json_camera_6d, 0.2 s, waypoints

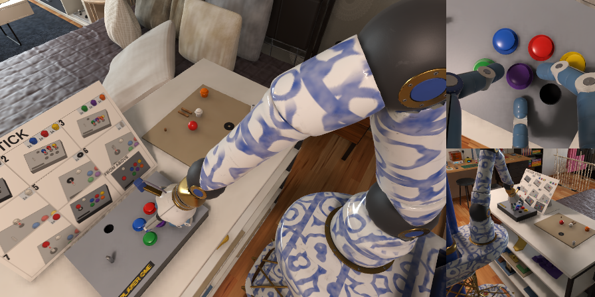R -155 170 632, -51 47 73, 60 -41 68, 45, tips 0 -29 146, 25 14 146, -29 16 146. Base. Camera 1505, 3 -62 -79
{"arm": {"position": [-0.155, 0.170, 0.632], "rotation": [-0.620, -0.781, 0.072, 0.600, -0.414, 0.685], "gripper": 0.045, "thumb": [0.000, -0.029, 0.146], "index": [0.025, 0.014, 0.146], "middle": [-0.029, 0.016, 0.146]}, "base": [0.000, 0.000, 0.000]}

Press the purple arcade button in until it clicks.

{"arm": {"position": [-0.166, 0.156, 0.618], "rotation": [-0.620, -0.781, 0.071, 0.600, -0.414, 0.685], "gripper": 0.043, "thumb": [0.000, -0.030, 0.146], "index": [0.025, 0.014, 0.147], "middle": [-0.026, 0.015, 0.146]}, "base": [0.000, 0.000, 0.000]}
